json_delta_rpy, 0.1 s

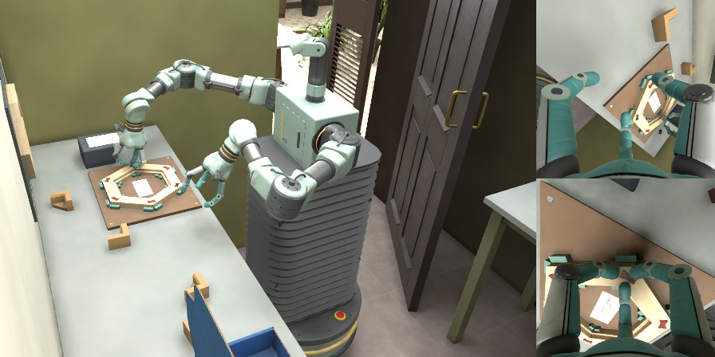R 607 -270 35, 16 -3 -99, -99 7 -16, 18, tips 0 -18 132, 14 7 133, -16 8 132. L 487 96 120, 57 -15 -81, 82 5 57, 83, tips 0 49 146, 43 -25 146, -43 -25 147. Base. Camera 900 1310 1013, -40 -74 -55, -89 45 5

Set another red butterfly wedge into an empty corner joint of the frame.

{"right": {"position": {"x": -0.1, "y": 0.2, "z": 2.8}, "grip": 0.21, "thumb": {"thumb_x": 0.0, "thumb_y": -7.1, "thumb_z": 0.0}, "index": {"index_x": 8.3, "index_y": 4.9, "index_z": -0.2}, "middle": {"middle_x": -7.1, "middle_y": 5.2, "middle_z": 0.1}}}
